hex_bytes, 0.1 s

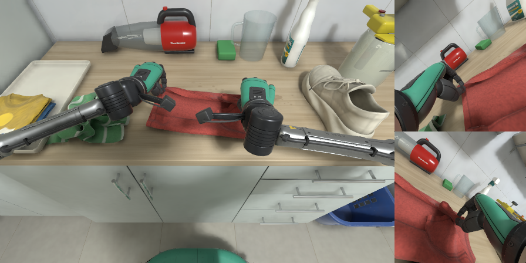R 128 364 376, 10 86 49, 16 -50 85, 0, tips 14 40 123, 16 55 124, 7 45 63, -10 43 56, -22 41 51. L -105 378 455, 12 86 49, -20 50 -84, 0, tips 16 -40 122, 17 -54 124, 7 -45 62, -10 -43 56, -22 -42 51. Base. Head 0 46. Camera 1293, 0 80 60, 100 0 0

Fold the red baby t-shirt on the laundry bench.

7FC7DE80D7E880480DFFF80080080080080080080080080080080080080080080080180E8018168077FBFFF800800800800800800800800800800800800800800800800800800800800
